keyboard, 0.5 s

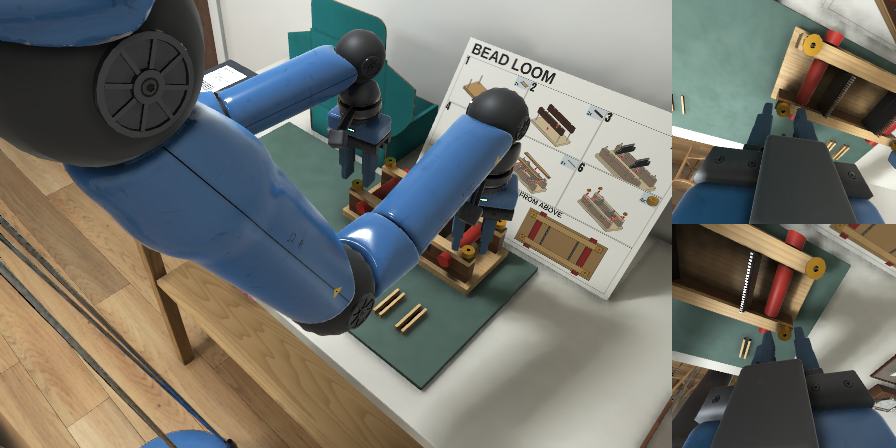R 201 623 605, 0 100 0, 98 0 -21, 30. L 33 622 770, 1 100 0, 83 0 -56, 33. Base. Camera 734, -1 69 72, 100 1 0

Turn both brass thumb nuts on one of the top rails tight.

R> f14 s1 L> a1 f15 s1
